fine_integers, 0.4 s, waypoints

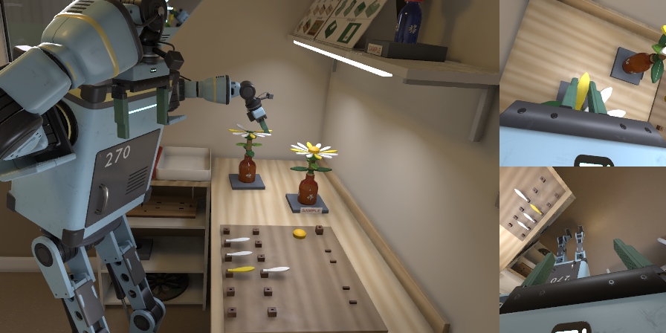R 303 -206 519, 0 0 -100, 0 -100 0, 110. L 219 777 254, 40 28 -87, 57 -82 -1, 19. Base. Camera 760 -807 733, -33 87 -36, 92 38 7
30259,-20566,51940,-31401,2,-34,11000,21852,77709,25434,-27659,-8585,-7210,1932,0,0,0

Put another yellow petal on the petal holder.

30253,-20626,52051,-31418,-3,-13,11000,21852,77709,25034,-27668,-8590,-7208,934,-4,25,-2
